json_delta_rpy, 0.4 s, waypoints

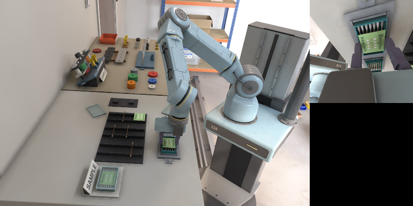R 480 -54 37, 0 -1 -100, 65 -76 1, 45. Camera 1060 328 639, -64 -54 -54, -67 74 5

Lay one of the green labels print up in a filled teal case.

{"arm": {"position": {"x": 0.9, "y": -0.5, "z": -0.1}, "grip": 0.72}}
